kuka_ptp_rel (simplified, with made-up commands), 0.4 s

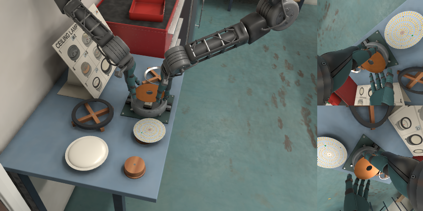R joints 22 27 -89 96 55 -66 144, 128 26 144, -46 73 -51, -13 -62 -77, 39, tips 68 88 87, 33 136 103, 6 148 108, -22 137 106. L joints -28 26 -38 107 33 -63 147, 131 25 146, 11 -86 -50, 51 -38 77, 41, tips 69 -88 86, 33 -140 99, 6 -148 107, -22 -139 103. Torso joints 702. Base. Camera 827 456 825, -63 -34 -69, -52 85 5

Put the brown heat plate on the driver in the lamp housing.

R: PTP_REL {A1 -1.06, A2 0.13, A3 -0.48, A4 -1.42, A5 -0.52, A6 1.44, A7 -1.15}
R: GRIP(39.0)
R: SET_index({index_x 1.1, index_y 1.4, index_z -1.0})
L: PTP_REL {A1 -0.23, A2 -1.32, A3 -0.70, A4 -2.56, A5 -1.07, A6 1.87, A7 -0.30}
L: GRIP(40.1)
L: SET_index({index_x 0.0, index_y 3.6, index_z 5.3})
L: SET_middle({middle_x 0.0, middle_y -1.0, middle_z 0.3})
SET_base({forward 0.3, left 0.1, turn_left -0.01})
